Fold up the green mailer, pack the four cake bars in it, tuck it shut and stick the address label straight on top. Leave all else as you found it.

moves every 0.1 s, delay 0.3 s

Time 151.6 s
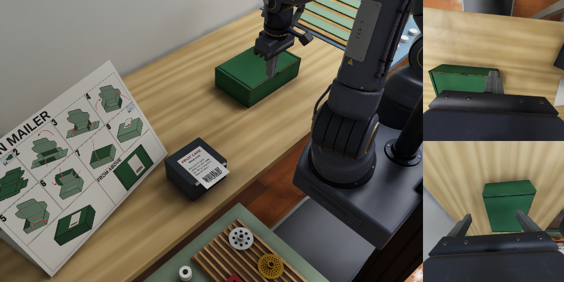C549 R552666524466592481565508424102e623571492 L541667459500600500427500432000e579562407

B451488516
R500500500 B453489515
B463491512
B479495507
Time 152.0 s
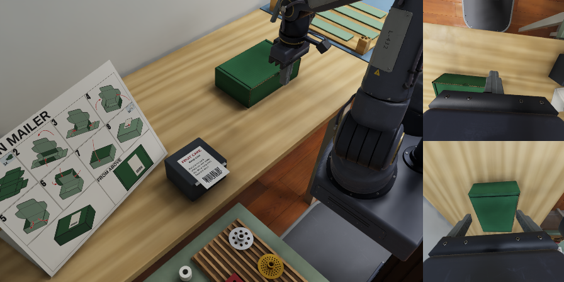C549 R561666513467592480567508426102e632571485 L552667448500600500429500430000e589562399

hold
hold
hold
hold
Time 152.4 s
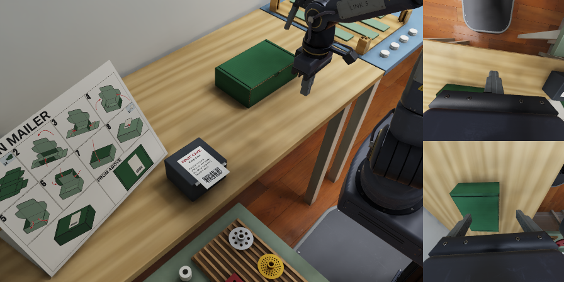C549 R569666504467592479569509428102e641572477 L562667439499600500431499428000e602562390

hold
L468504493503503505532
L435509487506507510500
L422510481507509512500
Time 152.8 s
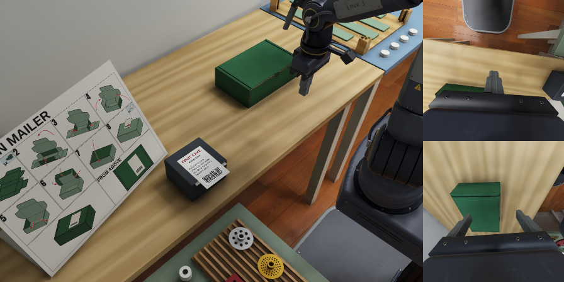C549 R568666505468592479569508428102e642571477 L561667439500600500431500428000e602562390

L423507478508510514500
L428503476508510516500
L429500474507510518500
L434496472506511519500
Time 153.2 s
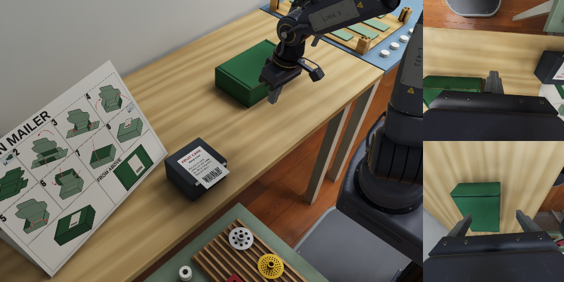C549 R568666505468592479569508428102e642571477 L536671433487599508424495435000e592562390

L437493469506511520500
L443489467505512521500
L449487466503512521500
L462487472502510518500
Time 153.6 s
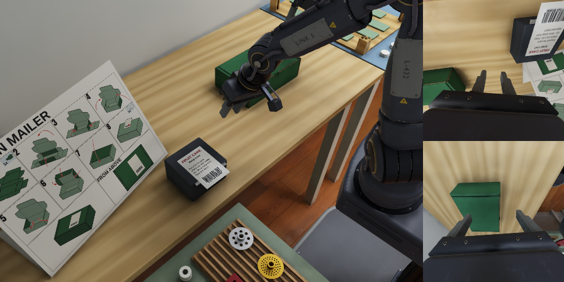C549 R568666505468592479569508428102e642571477 L507671422466591521418482446032e577562382

L474490478501508514500
L481491482500507512500
L483491482499506511500
L486491483499506510500
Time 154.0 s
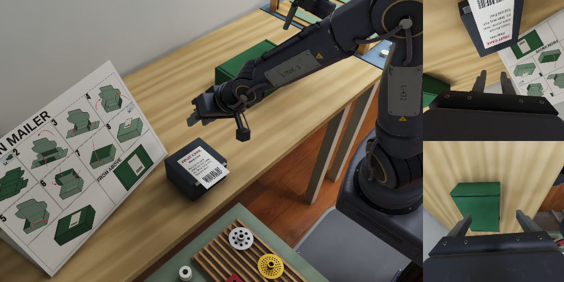C549 R568666505468592479569508428102e642571477 L488666410447579532418461458032e567563366

L489492484499506509500
L491492485499506509500
L491492485498506509500
L492491483498507510500
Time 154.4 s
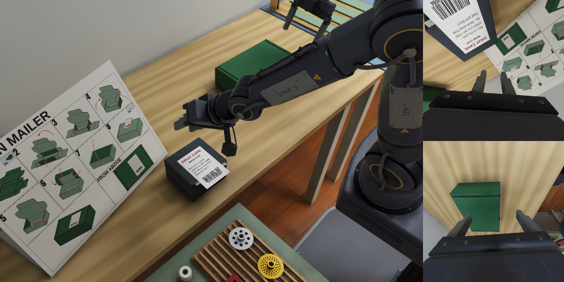C549 R568666505468592479569508428102e642571477 L481663403439570536421449466032e564564355

L493491481497509512500
L495491478496511514500
L499491477495515515500
L504493476493517515500
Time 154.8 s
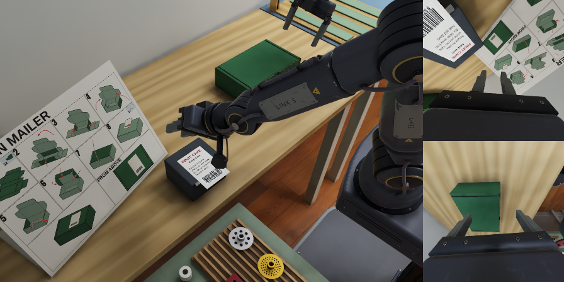C549 R568666505468592479569508428102e642571477 L478659396433562540426437476032e564566346

L511496477493519514500
L518499480493519513500
L525503482493520511500
L529505484494520509500
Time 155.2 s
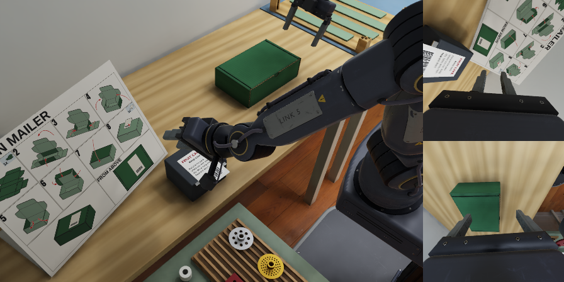C549 R568666505468592479569508428102e642571477 L478656386431552550439421497032e566566343

L534507485496520507500
L540508486497521506500
L547508487499522504500
L549506488500521503500
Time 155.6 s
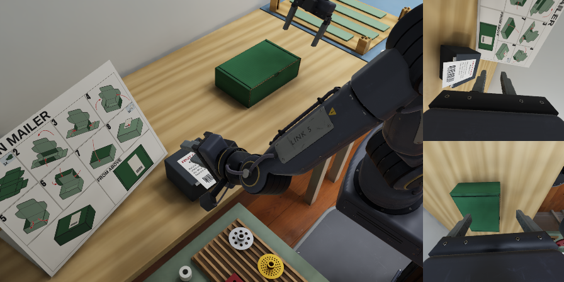C549 R568666505468592479569508428102e642571477 L488658379440547565454414521032e568566342

L537504491501515502500
L518501496
hold
hold
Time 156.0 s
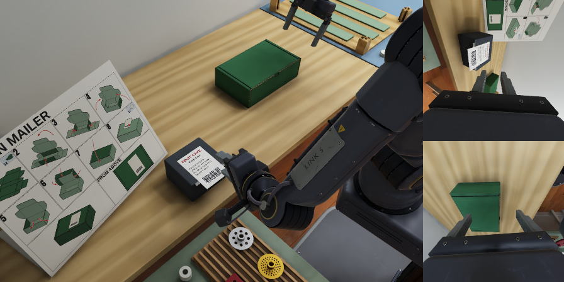C549 R568666505468592479569508428102e642571477 L507661374459545579468412534032e568566341

hold
hold
L501518499504500503500
L501536500507500507500
L500545501509500508500
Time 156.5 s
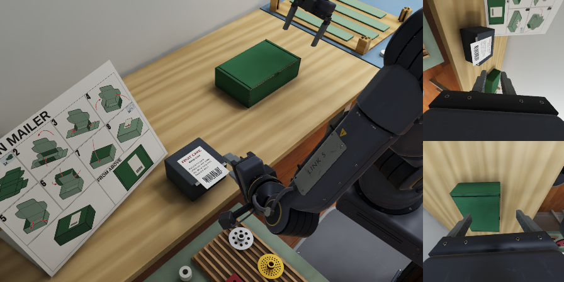C549 R568666505468592479569508428102e642572477 L509661373461545581469411534032e567567340

L499540503508500507500
L495529507505499505500
L491518511
L490509513
